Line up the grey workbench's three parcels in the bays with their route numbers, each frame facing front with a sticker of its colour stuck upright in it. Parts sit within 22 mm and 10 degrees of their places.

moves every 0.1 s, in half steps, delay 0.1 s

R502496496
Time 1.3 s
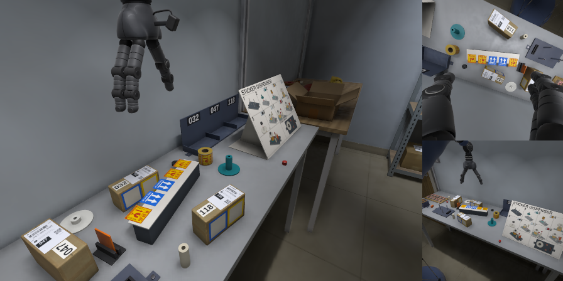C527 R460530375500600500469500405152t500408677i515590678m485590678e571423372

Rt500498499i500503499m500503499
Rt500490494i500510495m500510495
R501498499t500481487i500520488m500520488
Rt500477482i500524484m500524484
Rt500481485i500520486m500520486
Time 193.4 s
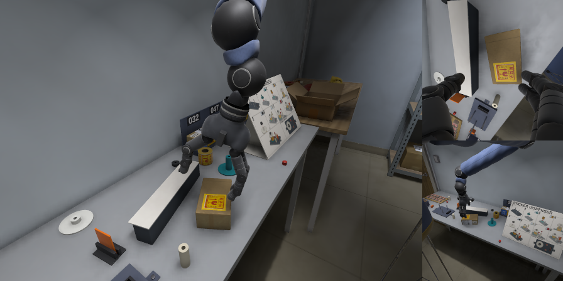C527 R494583360466594503588533465127t500425677i515574679m485573679e539445449

R528490498487534527500t500484497i500518497e539534535
R530492499485532525500
R530494497482532525500t500496498
R530496497481532526500
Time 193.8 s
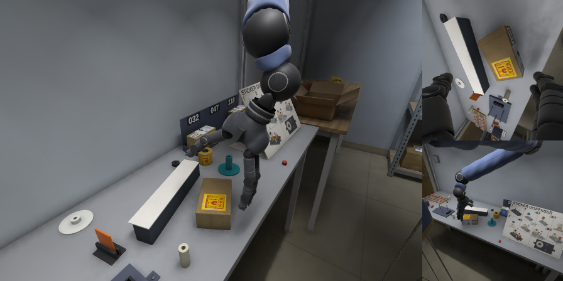C527 R500581360450586504568543441152t500405674i515595676m485594676e546452455

R527498496482526522500m500501499
R523500495485518517500
R519500493488514514500e565536540
R514498495490514512500e563534537
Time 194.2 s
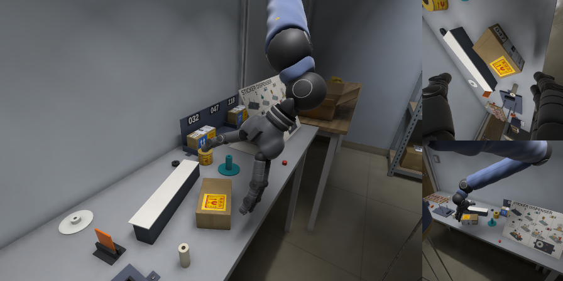C527 R505581360438579505549543424152t500403673i515595676m485595675e558463462

R510498493490512512500e543516525
R507498493491508511500
R507498493491506508500
R504498493493506507500
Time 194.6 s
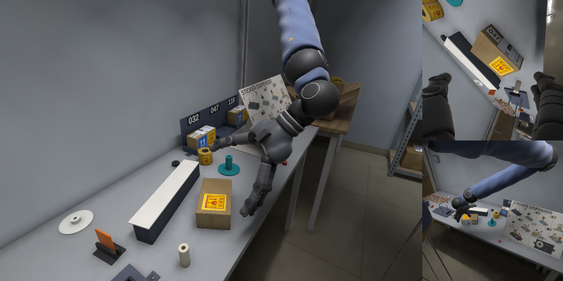C527 R508582360433574506538541417152t500403673i515595676m485595675e566468466

R504498496494506508500
R504498496493506510500e451488469
R504498499493508510500e465506472
R507500499493508510500e484538477
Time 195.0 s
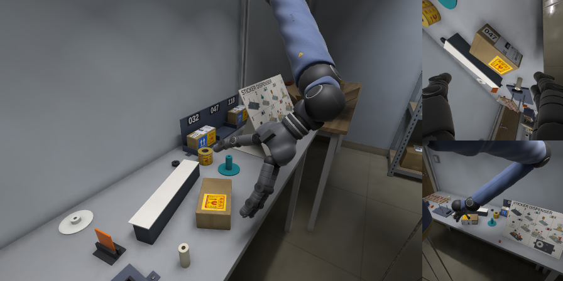C527 R509582359430571506532539414152t500403673i515595676m485595675e558466462

R507500499491508511500e506568483
R507502502491510511500e516578485
R507504502491510511500
R506504497493510513500e523578486
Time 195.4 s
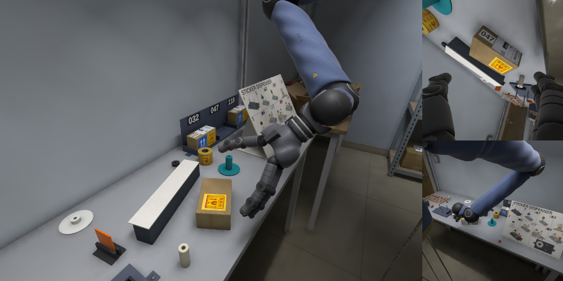C527 R511583360426568506525534409152t500403673i515595676m485596675e558477458

R506504497493512513500e540586493
R507506499491512514500e566590503
R510508499487512515500e594592512
R514506500487512515500e609590516
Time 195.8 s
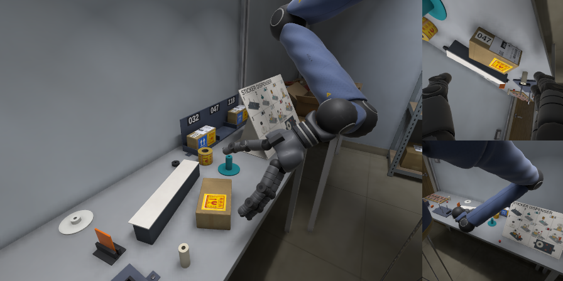C527 R512584360422562507515529406152t500403673i515595676m485596675e566493456

R513506502487512515500e607578511
R510510502484514521500e605572506
R510514502481516524500e602570500
R511518503478516523500e596562497
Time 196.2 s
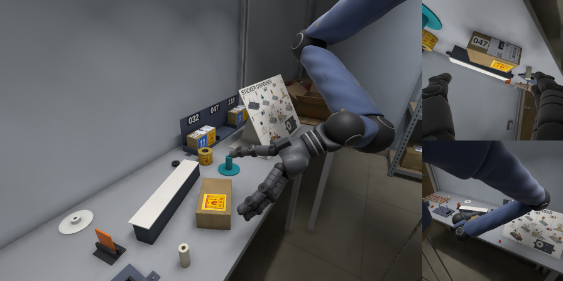C527 R515587361416554509502519402152t500403673i515595676m485596675e587512457

R510518505480514525500e586550495
R508518506481512524500e572540492
R507514504484508518500e551526493
R504508502490506512500e531516498
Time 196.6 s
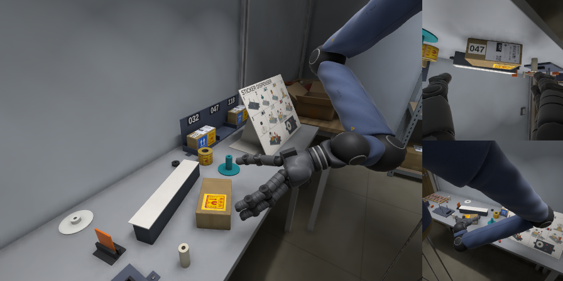C527 R517591363409541511490504401152t500403673i515595676m485596675e605524455

R501502499496502507500e517506500
hold
hold
R493510498e514500503
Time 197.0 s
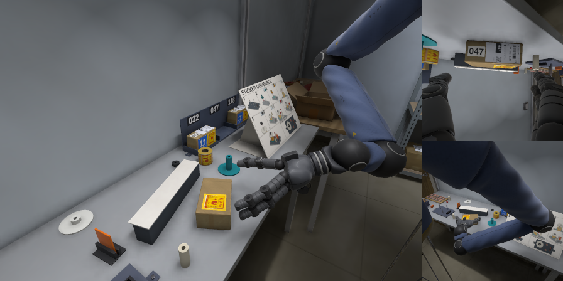C527 R517592363408537511488501401152t500403673i515595676m485596675e610527454

R487526498e530506502
R483538500500498500500e542512501
R480546502500496500500e548514498
R479542501e541514497
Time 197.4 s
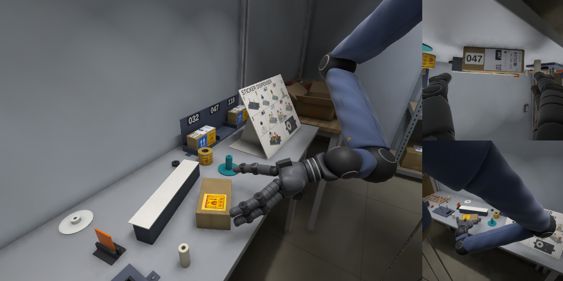C527 R514598363408537510489501401152t500403673i515595676m485596675e615530453

R482534501
R483528500
R483522500
R492512497
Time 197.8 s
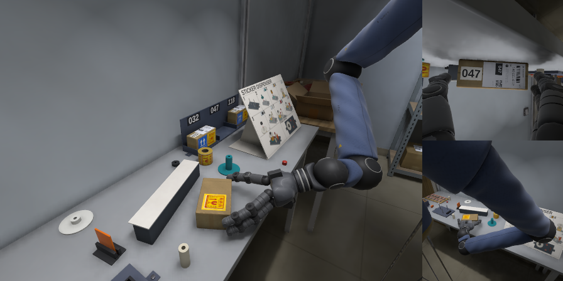C527 R509606364408537510490501401152t500403673i515595676m485596675e619533451

hold
hold
R501496499
Rt500507503i500493502m500497502
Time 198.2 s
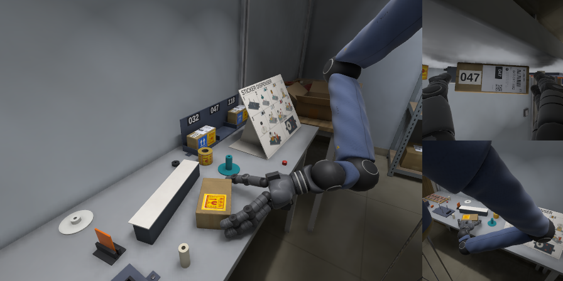C527 R508607364408537509490501400152t500403673i515595676m485596675e618533450

Rt500508503i500492502m500496502
Rm500496503
Rt500502501i500495501m500495502
Ri500494500m500496501
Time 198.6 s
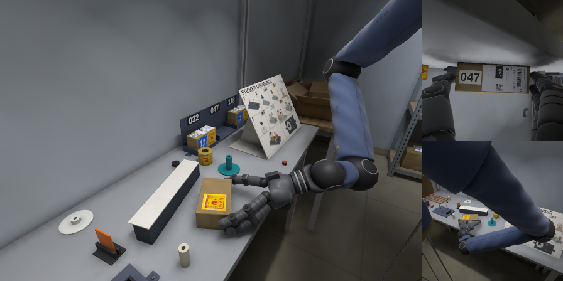C527 R508607364408537509490501400152t500410676i515588678m485592677e618533451

Rm500494500
Rt500505500i500495500m500495500
Ri500501500m500495500
Rt500505500m500495500
Rt500504500m500495500
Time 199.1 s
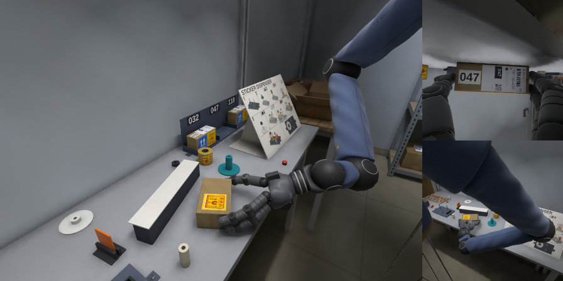C527 R508607364408537509490501400147t500414677i515582678m485584678e618533451

Rt500504500m500496500
Rt500502501i500497501m500498501
Rt500506503i500493502m500494502
Rt500512504i500489503m500490503
Rt500513504i500489503m500488503
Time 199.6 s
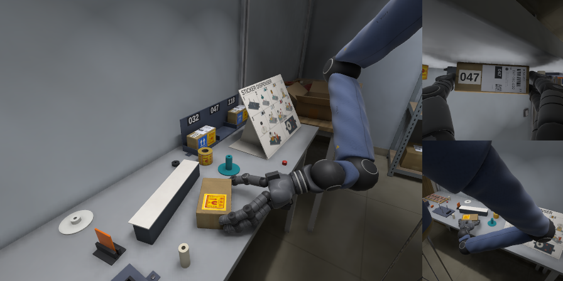C527 R508607364408537509490501400143t500416677i515582679m485582678e618533451

Rt500513503i500490502
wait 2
R500480497
R501460499
R501448513506498497500
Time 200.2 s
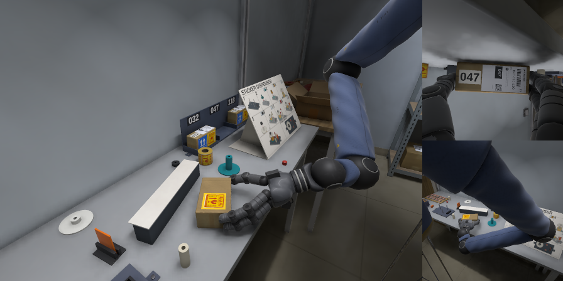C527 R508605364408538509490501400142t500417678i515581679m485581678e619533451

R499442528511494495500e500448544
R496430545521490491500e501426562
R493420562529488487500e508408572
R492410571533484485500e516388578
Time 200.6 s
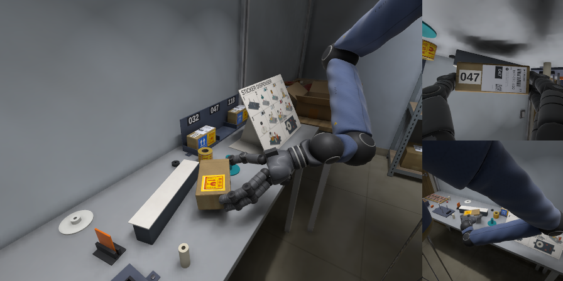C527 R508592372410542509496513401142t500417678i515581679m485581678e619523459

R492404573536482485500e522374581
R491402572539480483500
R490404573540478484500
R488410569539476485500
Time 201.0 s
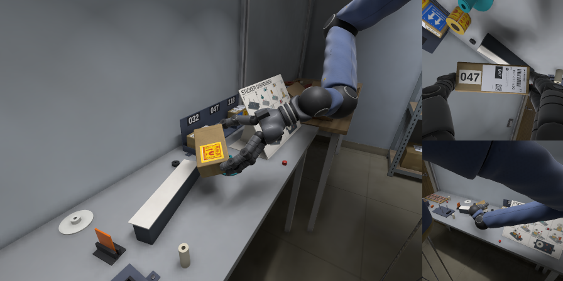C527 R506572389415551510513539409142t500417678i515582679m485581678e623498476

R491418563537476484500
R493424562536476485500
R491428561536476485500
R491430561534476484500e539400521
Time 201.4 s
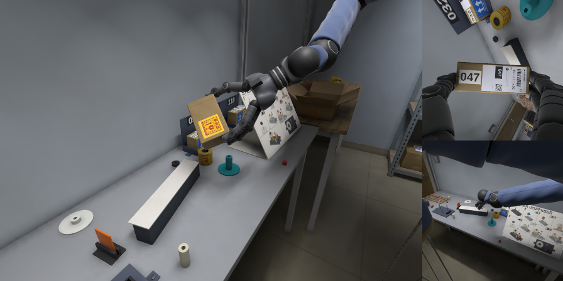C527 R504555404419558511533560427142t500417678i515582678m485581678e633472486

R493432562536474483500e538412517
R493434565539472483500e532426511
R492436571540470481500
R492436576542466480500i500489503m500487503
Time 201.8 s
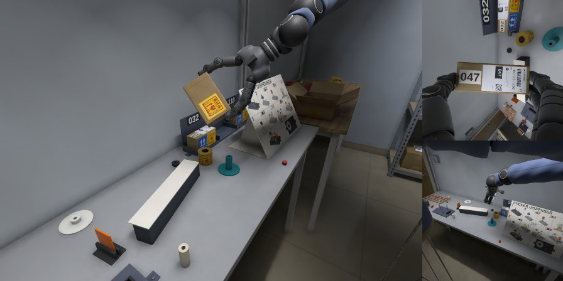C527 R502541418424564512554572455142t500417678i515582678m485582678e640454489

R494442578540464478500
R492450576540466478500
R494460578540464478500
R496468578542462477500
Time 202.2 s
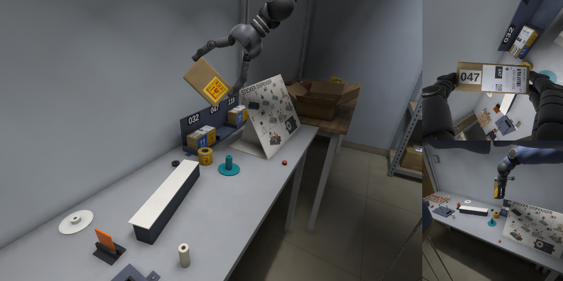C527 R501530435432572513572569495142t500417678i515582679m485581678e645444490

R499480578539462477500
R501492579536462477500
R506510582535462475500e504488502
R510524584536462474500e497492500
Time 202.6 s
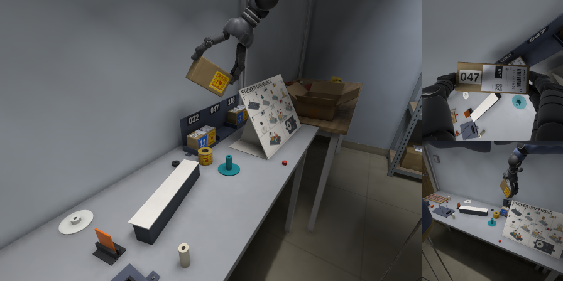C527 R501528454441580515578551536142t500417678i515581679m485581678e647441490

R513542584533464474500e493502498
R518564583528466474500e492504500
R521578577523470475500
R522584570519474476500
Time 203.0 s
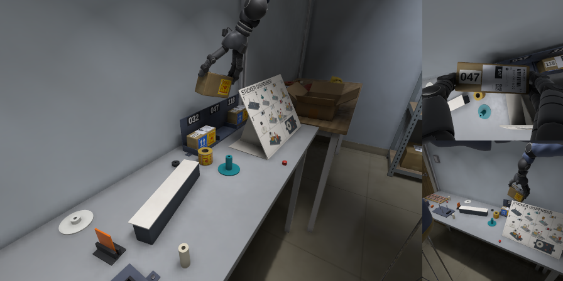C527 R505541473453586519572524565142t500417678i515581679m485581678e646440490

R527590563515480478500
R527592557512484481500
R524590549512488483500
R522584540509490486500
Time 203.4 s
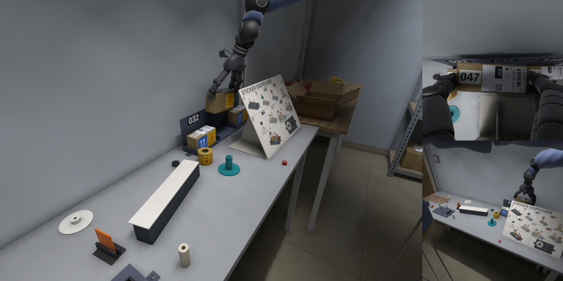C527 R511562487465591521563506578142t500417678i515581679m485581678e641444490

R520566530506494489500
R515544519504496493500e483508500
R508522509
hold
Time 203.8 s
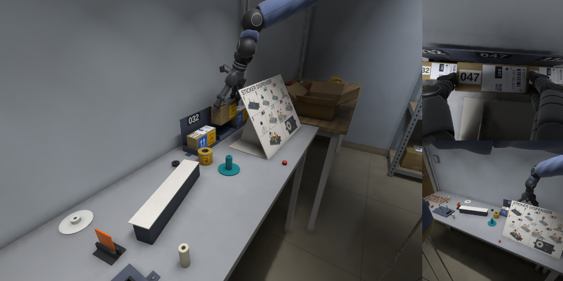C527 R514576494471593523559498581142t500417678i515581679m485581678e637447490

hold
hold
R497512500
R491528503
